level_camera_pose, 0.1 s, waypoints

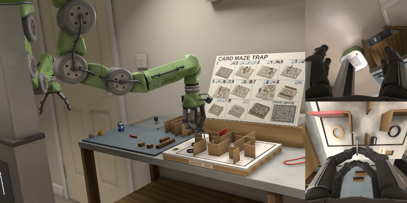R 135 379 1371, 0 100 0, -67 0 -74, 0, tips 19 -4 146, 18 9 146, -18 5 145, -18 -4 145. L -557 325 1834, 0 100 0, 97 0 23, 126, tips 18 74 147, 18 -74 147, -18 -74 147, -18 74 147. Base. Camera 462, -2 18 98, 99 10 0
R534595593500600500433500426000t500500500i500500500m500500500r500500500 L361581708500600500597500523126t500500500i500500500m500500500r500500500 B500500500

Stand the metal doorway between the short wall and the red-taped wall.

R535595594499600500433500426000t500529480i500459470m500462471r500539469 B501500500
